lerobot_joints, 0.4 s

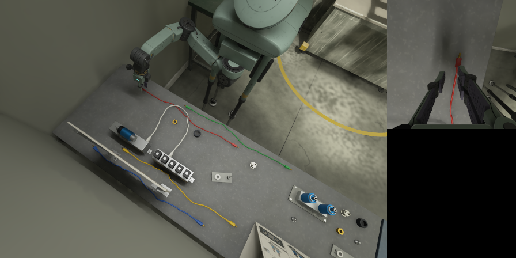R joints 102 106 -76 101 -81 97 82, 557 -401 75, 6 -16 -98, -99 -17 -3, 27. Torso joints 578. Base. Camera 941 140 968, -34 -14 -93, -54 84 7
{"j1.pos": 101.9, "j2.pos": 105.7, "j3.pos": -76.0, "j4.pos": 101.1, "j5.pos": -81.3, "j6.pos": 97.0, "j7.pos": 81.8, "grip.pos": 23, "t1.pos": 578.3, "forward.pos": 0.0, "left.pos": 0.0, "turn_left.pos": 0.0}

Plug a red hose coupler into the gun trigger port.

{"j1.pos": 102.2, "j2.pos": 103.9, "j3.pos": -78.5, "j4.pos": 97.8, "j5.pos": -80.7, "j6.pos": 99.0, "j7.pos": 87.1, "grip.pos": 23, "t1.pos": 578.1, "forward.pos": 0.0, "left.pos": 0.0, "turn_left.pos": 0.0}
